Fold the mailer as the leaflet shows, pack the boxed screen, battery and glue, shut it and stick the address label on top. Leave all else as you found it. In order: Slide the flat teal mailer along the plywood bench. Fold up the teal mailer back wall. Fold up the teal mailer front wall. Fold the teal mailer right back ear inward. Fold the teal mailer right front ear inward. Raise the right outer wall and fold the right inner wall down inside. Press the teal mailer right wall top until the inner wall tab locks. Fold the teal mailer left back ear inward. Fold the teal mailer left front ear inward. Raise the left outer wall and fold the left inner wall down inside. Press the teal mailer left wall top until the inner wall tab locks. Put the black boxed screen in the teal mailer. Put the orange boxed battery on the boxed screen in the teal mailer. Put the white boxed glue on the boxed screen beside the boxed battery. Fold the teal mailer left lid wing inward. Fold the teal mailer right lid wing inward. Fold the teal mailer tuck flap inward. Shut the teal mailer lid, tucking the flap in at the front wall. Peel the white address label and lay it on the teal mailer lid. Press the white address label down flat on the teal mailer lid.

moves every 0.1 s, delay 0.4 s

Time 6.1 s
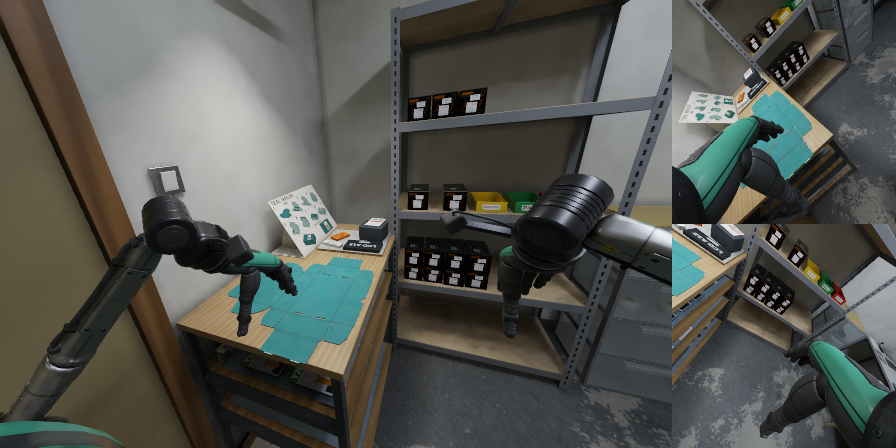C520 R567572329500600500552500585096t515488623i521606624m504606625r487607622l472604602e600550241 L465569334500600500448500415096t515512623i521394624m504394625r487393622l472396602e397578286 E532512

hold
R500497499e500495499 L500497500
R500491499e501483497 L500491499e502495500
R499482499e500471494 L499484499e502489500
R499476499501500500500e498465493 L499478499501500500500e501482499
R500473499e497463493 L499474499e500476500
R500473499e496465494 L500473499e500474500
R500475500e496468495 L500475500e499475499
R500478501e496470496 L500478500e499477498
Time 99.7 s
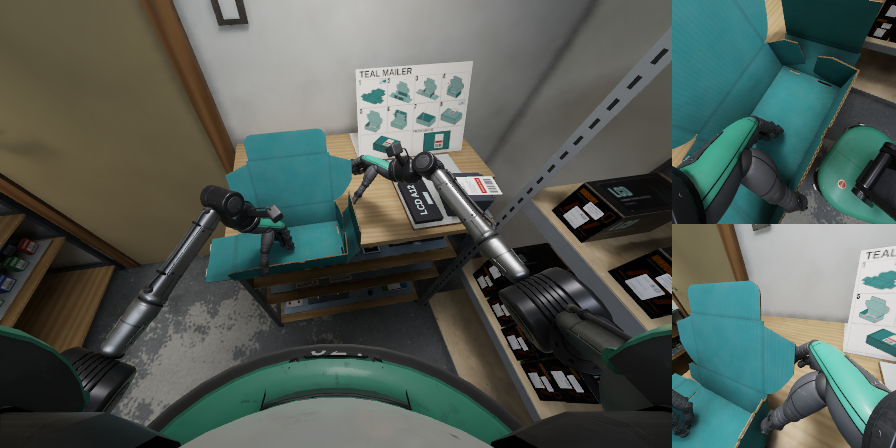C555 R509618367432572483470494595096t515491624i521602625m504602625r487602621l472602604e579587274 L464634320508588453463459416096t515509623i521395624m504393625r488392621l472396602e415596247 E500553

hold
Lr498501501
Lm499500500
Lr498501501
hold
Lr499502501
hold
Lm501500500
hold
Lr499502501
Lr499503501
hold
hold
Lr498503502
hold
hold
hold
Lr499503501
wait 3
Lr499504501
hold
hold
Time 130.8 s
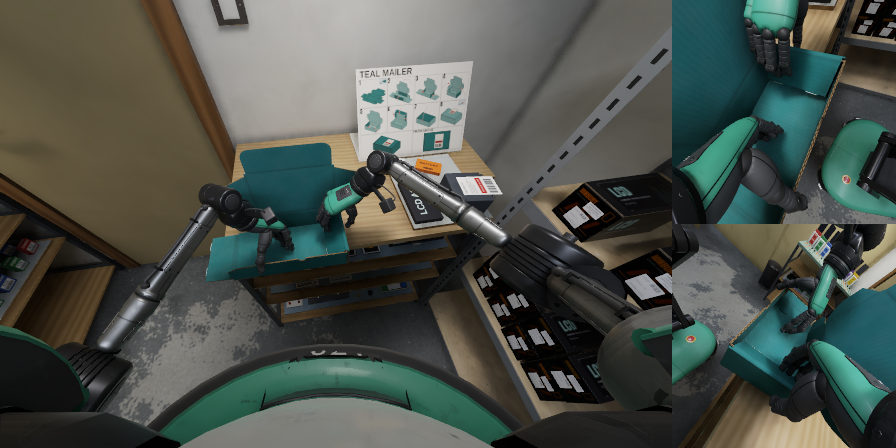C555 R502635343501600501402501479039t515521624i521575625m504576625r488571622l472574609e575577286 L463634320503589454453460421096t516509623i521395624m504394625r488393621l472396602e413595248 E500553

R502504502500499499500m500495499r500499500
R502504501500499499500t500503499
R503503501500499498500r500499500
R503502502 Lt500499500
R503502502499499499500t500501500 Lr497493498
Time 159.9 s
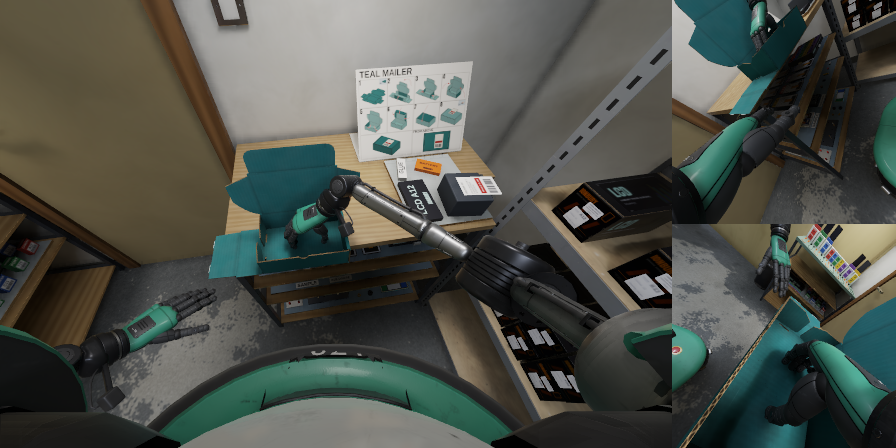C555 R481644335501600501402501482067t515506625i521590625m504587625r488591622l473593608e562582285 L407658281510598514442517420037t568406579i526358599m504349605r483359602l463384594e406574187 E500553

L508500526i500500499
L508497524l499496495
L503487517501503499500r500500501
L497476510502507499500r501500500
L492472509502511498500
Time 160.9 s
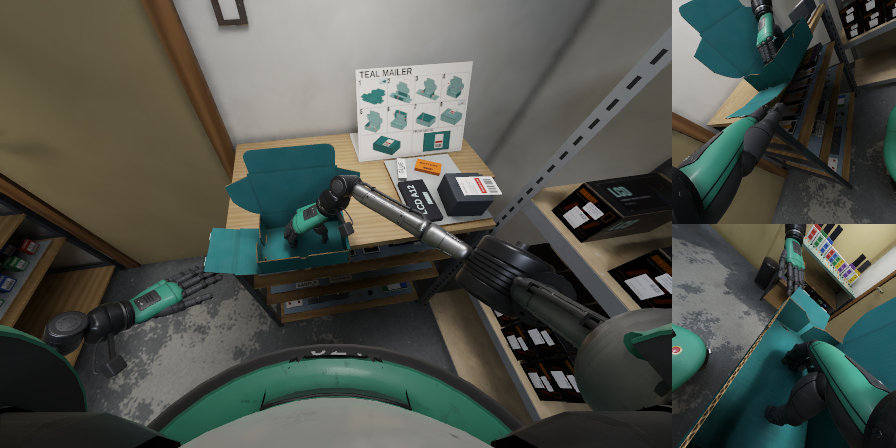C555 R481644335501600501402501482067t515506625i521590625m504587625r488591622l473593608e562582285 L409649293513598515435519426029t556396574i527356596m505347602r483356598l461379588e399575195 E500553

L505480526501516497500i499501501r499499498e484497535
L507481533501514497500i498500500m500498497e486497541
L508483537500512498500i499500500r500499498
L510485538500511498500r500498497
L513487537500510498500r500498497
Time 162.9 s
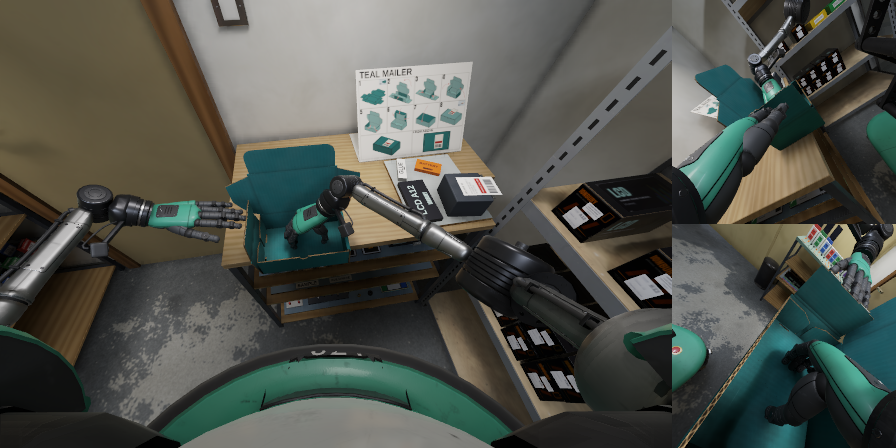C555 R481644335501600501402501482067t515506625i521590625m504587625r488591622l473593608e562582285 L422625328530595506407531482034t565404579i526361602m504349605r483357600l460377585e390577242 E500553

Lt487511497m500510501r500506502
Lt493505498r500503501
hold
hold
Lm500499500
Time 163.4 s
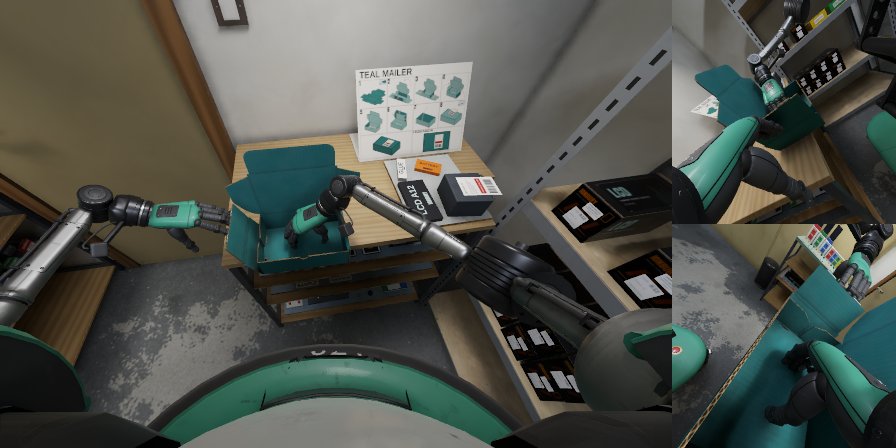C555 R481644335501600501402501482067t515506625i521590625m504587625r488591622l473593608e562582285 L422625328530595506407531482096t522507625i521393624m504392625r487390621l471393601e390577242 E500553

Lm500498500
Lm499497499
Lm499496499
Lm499496499
L501500502t500491502i500503501m500503500r500503500l500502501
L504498505501501498500t500490502i500509501m501505500r500509500l501506503
L507495508501501496500i500505501m501505500r500510500l501507504
L508495509500501496500t500496500i500505500m500505500r500504500
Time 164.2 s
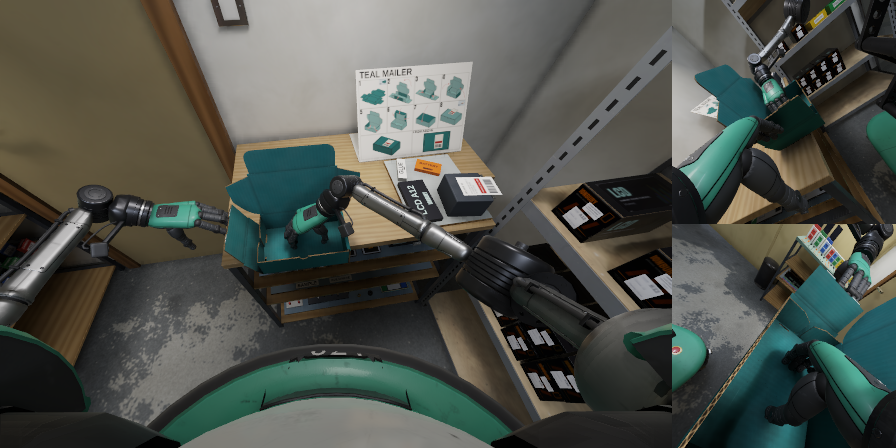C555 R481644335501600501402501482067t515506625i521590625m504587625r488591622l473593608e562582285 L422625328530595506407531482096t515512623i521394624m504397625r487393622l472396602e390577242 E500553

L508494510500501496500t500497500i500500501m500501500r500503500l500502501
L508495510501502495500t500488501i500506501m500503500
L509494509501502495500t500479501i500511501m500505500r500506500l500503502
L512494507500501496500t501470499i500517501m500508500
L515493505500500497500t502469495i500517499m500510499r500505500l500505502
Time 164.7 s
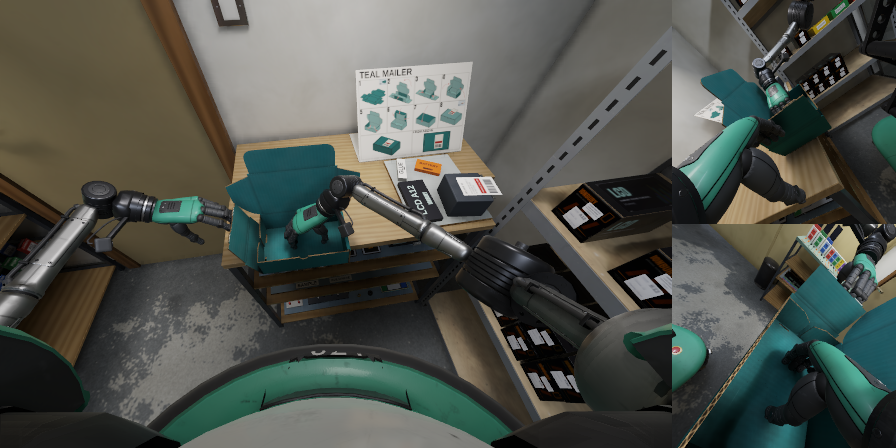C555 R481644335501600501402501482067t515506625i521590625m504587625r488591622l473593608e562582285 L425623330535594506408535483085t515502625i521402626m504403625r488402622l473403606e391578245 E500553

L516493504501499497500t502476494i500517498m500512499r500503500
L517493504501499497500t499517500i500498498m500505500r500508500l499504501
L517495504500500499500l499502500
L517498504499500502500m499498501r500506500l499502500
L517500504499500505500m499498501r500502500
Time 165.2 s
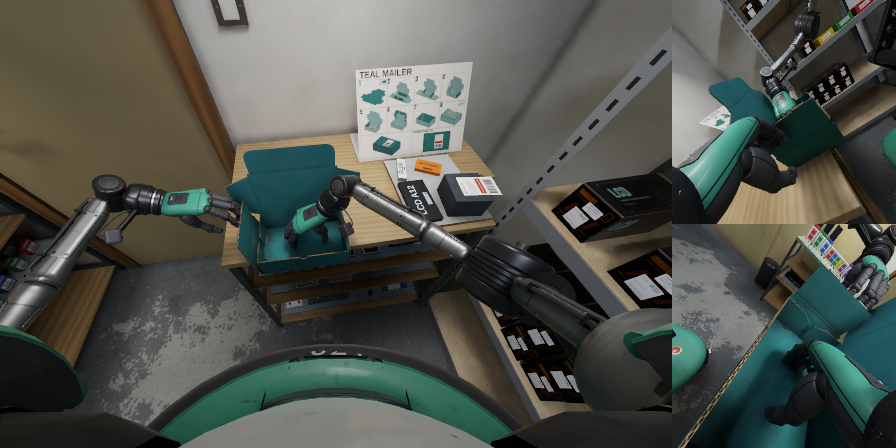C555 R481644335501600501402501482067t515506625i521590625m504587625r488591622l473593608e562582285 L431619334542591507411542486035t516468623i521421627m504414625r488408622l473409608e394580248 E500553

L517501504499500506500t500499500i500502500m499501500r500504500l500502499e498498504
L516502504499500507500t500498500i500503500m500502500l500502499
L515503503498501508500m500502500l500501499
L515504503498501508500l499497498
L515504503498500509500t500497500i500502500m500502500r500502500l499491498
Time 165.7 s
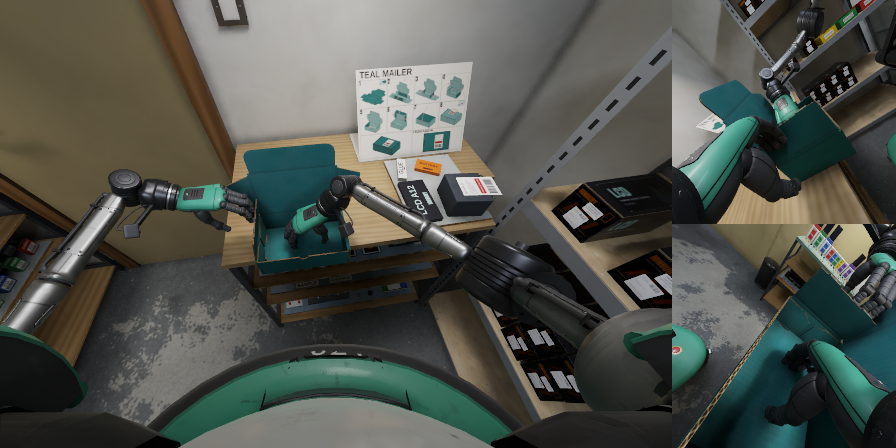C555 R481644335501600501402501482067t515506625i521590625m504587625r488591622l473593608e562582285 L440617335539592507409540485057t515489624i521417625m504418626r488416622l473416611e396581249 E500553

L513505503499500509500t500494500i500502500l499497498
L510506503499500508500t501487499i500505500m500504499l499500498
L508507503499500507500t500499500i500499501m501500500l499501499
L507508502499500507500r500501500l499501499
L506509502499500508500
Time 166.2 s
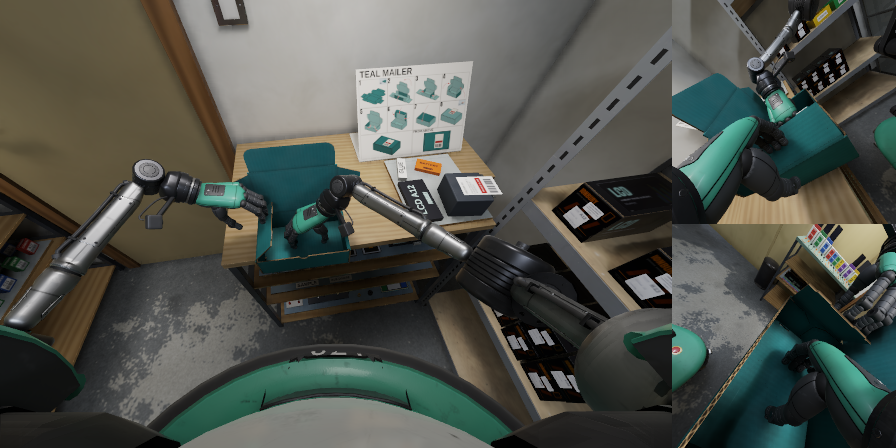C555 R481644335501600501402501482067t515506625i521590625m504587625r488591622l473593608e563582285 L448618336525597504404525484049t515486624i521423625m504422625r488420622l473417611e395580252 E500553

L506509502498500508500i501496500
L506509502498500507500
L505510502499500507500i501495500
L503511502499500507500m499500500
L502511501499500506500
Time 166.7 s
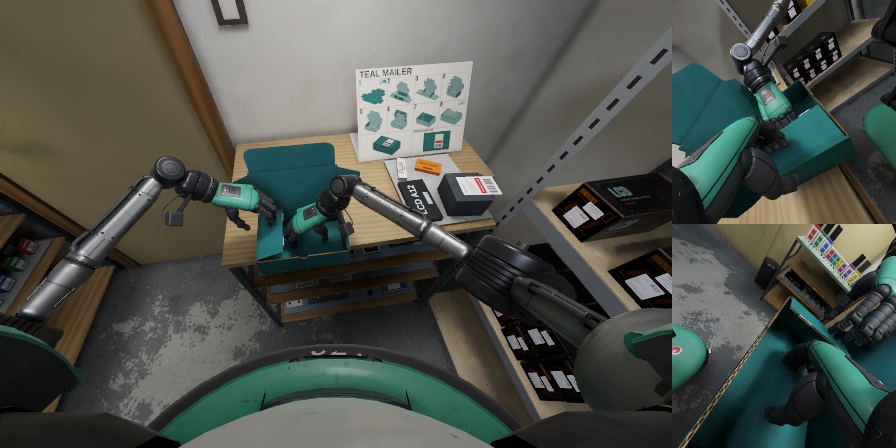C555 R481644335501600501402501482067t515506625i521590625m504587625r488591622l473593608e563582285 L451622337511599502402511484045t515483624i521425625m505422625r488421622l472420609e397580255 E500553

Lm499498501
Li499498501
L499504501i499500500m500495502
Li499502500m500494503
Li500503500m500493503
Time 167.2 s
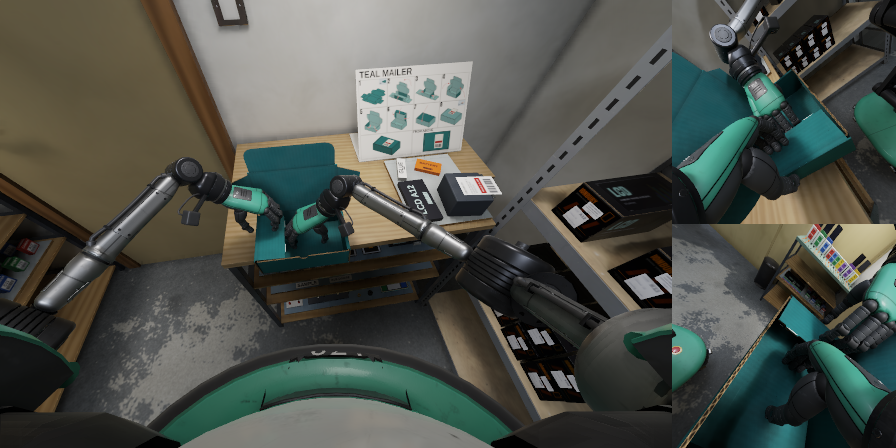C555 R481644335501600501402501483067t515506625i521590625m504588625r488591622l473593608e562582285 L453626337500600500401500484045t515484624i522421625m504425624r488422622l472420609e398580259 E500553

Lt500499500i500503500m500496502r500502500l500502500
L499507501499501501500t500496500i500501500m500499501
L499510501t500492499i500503499m500500501
L498512500499501502500t500499500i500502500m500498502
L498511500499501502500t500502500m500497502
L498507500499501501500m500496502
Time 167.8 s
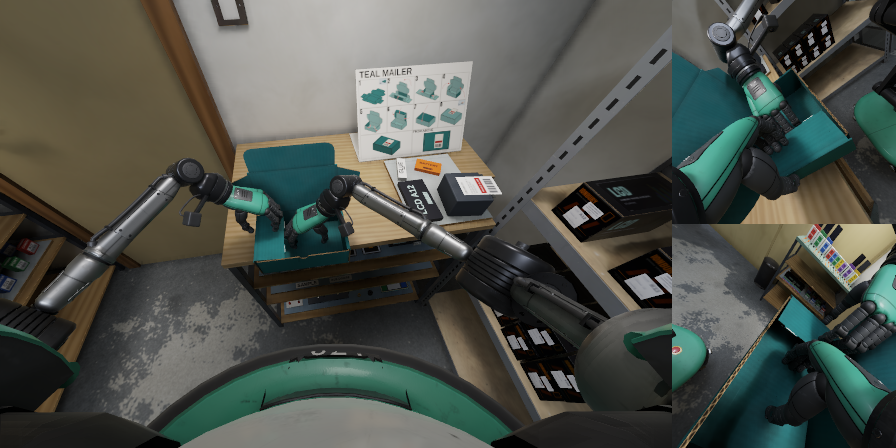C555 R481644335501600501402501483067t515506625i521590625m504588625r488591622l473593608e562582285 L453626337500600501401500484045t515483624i521422626m504425624r488422622l472421609e398580259 E500553

hold
hold
Li500501500r500501500
L498504501t500495500i500506500m500501500r500505500l500505500
L497506501500501501500
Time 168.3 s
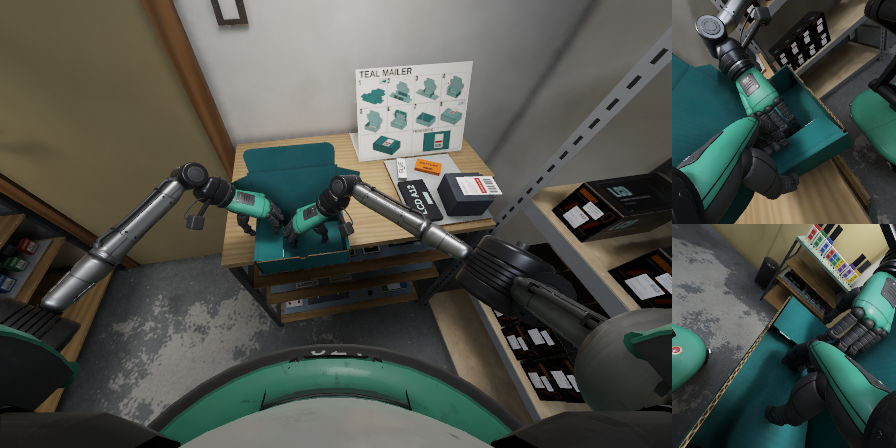C555 R481644335501600501402501482067t515506625i521590625m504587625r488591622l473593608e562582285 L452629337499600500401499486043t515482624i521424626m504424625r488423622l472421609e399581259 E500553

L496507501i500502500r500506500l500505500
L496507500499501501500t500494500i500500499r500506500l500506500
L496507500499501501500t500490500r500507500l500511500
L496506500t500490500r500501500l500505500
L496505500500501501500t500496499i500506500m500504499r500503499l500499500
L496504501499501501500t500498499i500507500m500505499r500503499l500497500
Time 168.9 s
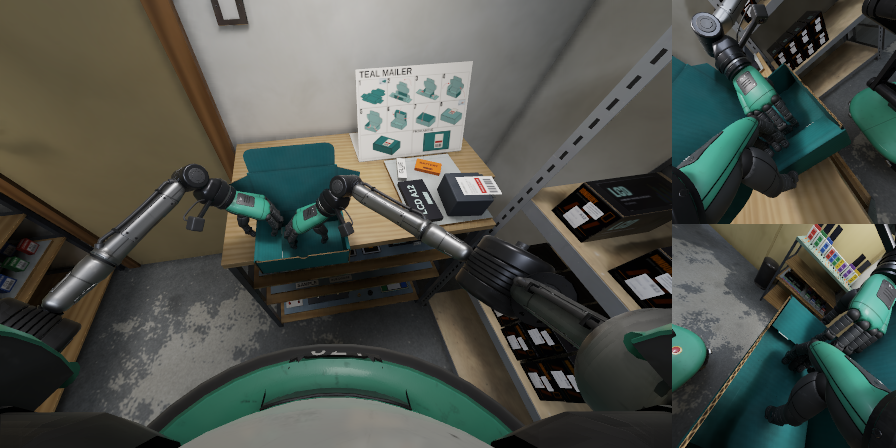C555 R481644335501600501402501482067t515506625i521590625m504587625r488591622l473593608e562582285 L452631337498600501401498487038t515478624i521426626m504424626r488428622l472426609e399581259 E500553

L496504501499502502500t500499499i500507500r500503499l500499500
Lt500498499i500506499m500503500
L496502500500501501500i500506499m500502500l500502500
L496502500500501501500m500502500
Lt500499500
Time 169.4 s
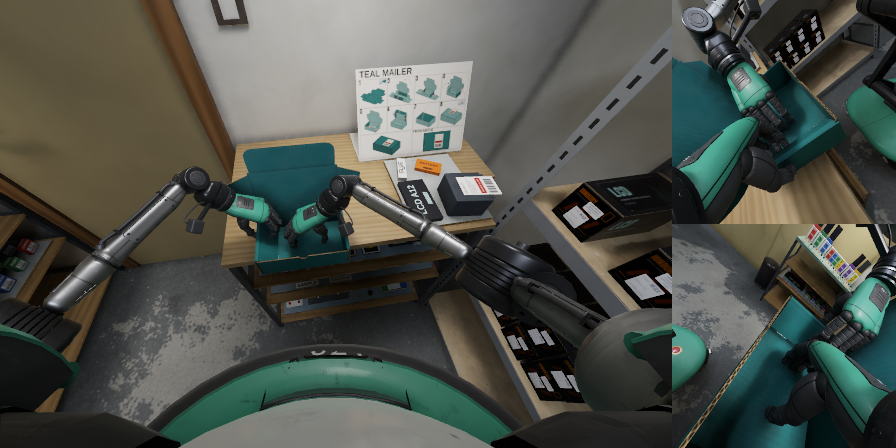C555 R481644335501600501402501482067t515506625i521590625m504587625r488591622l473593608e562582285 L451633336497600500401497489027t515469624i521428625m504427625r487431622l472431609e399581259 E500553

L498501501
R500500501500500500500 L500500501m500501500
Lt500499500i500505499l500501500
R499501501 L499500501i500505499m500501500
Lt500496499m500502500
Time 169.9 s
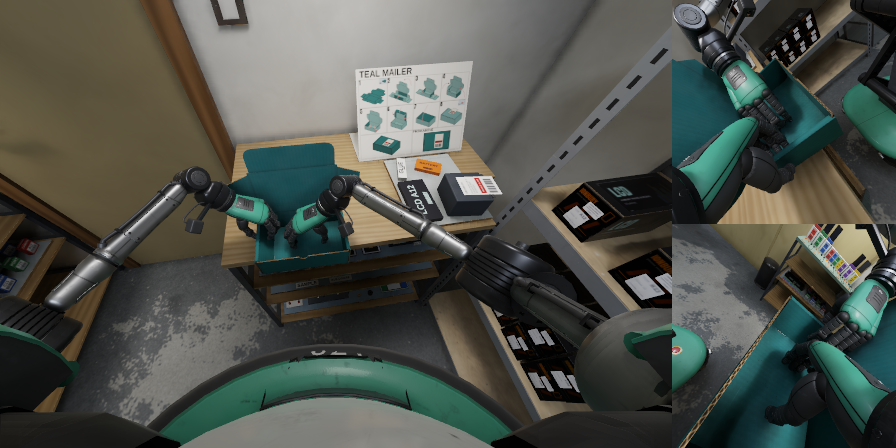C555 R481644335501600501402501482067t515506625i521590625m504587625r488591622l473593608e562582285 L450634336495600500401495491022t515467623i521430625m504430625r487432621l472433609e399581259 E500553

Lt501495499i500505500
Rt500499500m500501500 Lt501493498i500505499r500501500
R503505499499500499500 L499501499t501492498i500506499m500502500l500501500
R506511497499500498500 L497502499t501490497i500507498m500503499l500502500
R506512497 L496502499t501490497r500501500
